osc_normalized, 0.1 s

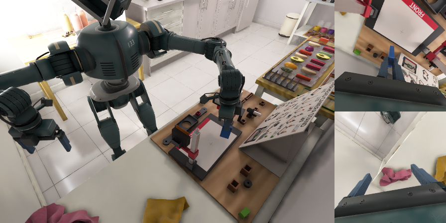R 350 -371 1018, 1 0 -100, 50 87 0, 110. L 596 218 997, 16 11 -98, -54 84 0, 12. Base. Camera 854 -231 1544, -59 39 -71, 55 84 0

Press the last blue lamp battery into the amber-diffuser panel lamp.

[0.000, 0.000, 0.000, 0.000, 0.000, 0.000, -1.00, -0.063, -0.084, 0.120, 0.011, 0.007, -0.063, 0.88, 0.000, 0.000, 0.000]
